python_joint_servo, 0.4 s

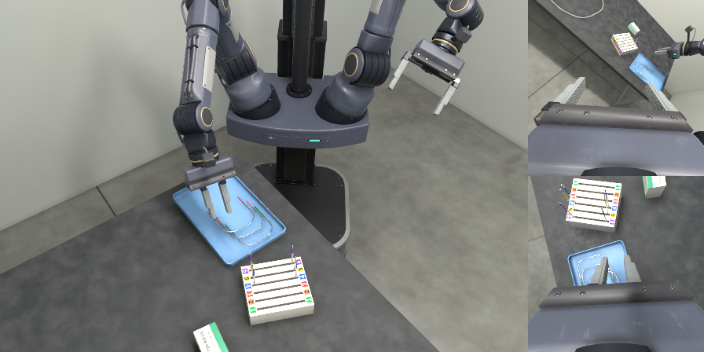R joints -23 34 -28 87 21 37 133, 614 -163 133, 46 28 -84, 50 -86 -1, 28. L joints 22 -20 1 110 30 58 134, 388 273 316, 64 -45 -63, -29 -89 34, 110. Torso joints 427. Camera 1297 12 991, -68 -7 -73, -9 100 -1
right.servo_j([-0.394, 0.593, -0.494, 1.510, 0.374, 0.640, 2.321])
right.gripper.move(0.028)
left.servo_j([0.378, -0.351, 0.024, 1.916, 0.518, 1.019, 2.346])
left.gripper.move(0.110)
torso.move(0.427)

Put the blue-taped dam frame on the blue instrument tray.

right.servo_j([-0.489, 0.915, -0.632, 1.018, 0.337, 0.903, 2.723])
left.servo_j([0.378, -0.352, 0.022, 1.916, 0.519, 1.021, 2.344])
